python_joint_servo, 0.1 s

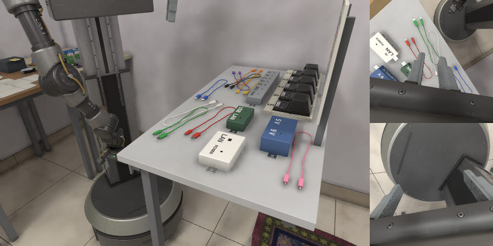R joints 22 -3 -124 39 -27 -16 9, 130 -71 506, -20 6 -98, -76 -64 11, 110. L joints 113 26 -99 129 -67 19 -91, 388 111 1162, -8 -16 -98, -95 32 2, 24. Torso joints 855. Base. Camera 1084 -253 1239, -76 43 -48, 51 86 -4
right.servo_j([0.379, -0.053, -2.164, 0.681, -0.476, -0.283, 0.160])
right.gripper.move(0.110)
left.servo_j([1.980, 0.445, -1.720, 2.254, -1.169, 0.336, -1.592])
left.gripper.move(0.024)
torso.move(0.855)
base.move(0.000, 0.000, 0.000)

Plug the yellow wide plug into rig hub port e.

right.servo_j([0.378, -0.053, -2.164, 0.680, -0.477, -0.282, 0.160])
left.servo_j([1.936, 0.500, -1.724, 2.259, -1.159, 0.318, -1.380])
